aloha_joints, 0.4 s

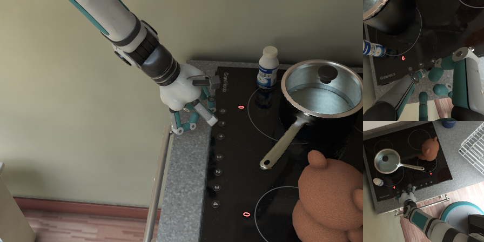R joints 25 61 91 91 -21 119, 622 -358 50, 24 -50 -83, -42 72 -55, 20, tips 0 0 146, 26 -9 109, 16 22 109, -16 21 108, -25 -8 108. Torso joints 912. Camera -6 -581 779, 60 28 -75, 38 -92 -4
[0.435, 1.068, 1.589, 1.591, -0.359, 2.085, 0.13, 0.000, 0.000, 0.146, 0.026, -0.009, 0.109, 0.016, 0.022, 0.109, -0.016, 0.021, 0.108, -0.025, -0.008, 0.108, 0.912]

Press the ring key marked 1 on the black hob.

[0.555, 1.047, 1.711, 1.210, -0.316, 2.377, 0.13, 0.000, 0.000, 0.146, 0.026, -0.008, 0.109, 0.016, 0.022, 0.109, -0.016, 0.021, 0.108, -0.025, -0.008, 0.108, 0.912]
